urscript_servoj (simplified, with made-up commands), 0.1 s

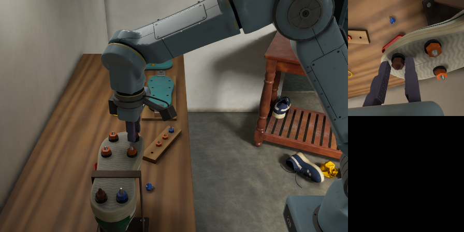R joints 16 27 13 88 -28 77 -11, 583 -68 206, 0 0 -100, 22 98 0, 26. Torso joints 423. Camera 491 570 681, 0 -83 -55, -100 0 1
servoj([0.2853, 0.4739, 0.2302, 1.5386, -0.4946, 1.3428, -0.1926])
rq_move(164)
set_torso([0.423])

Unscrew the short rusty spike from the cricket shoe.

servoj([0.2115, 0.4818, 0.1184, 1.5151, -0.4451, 1.3516, 0.2177])
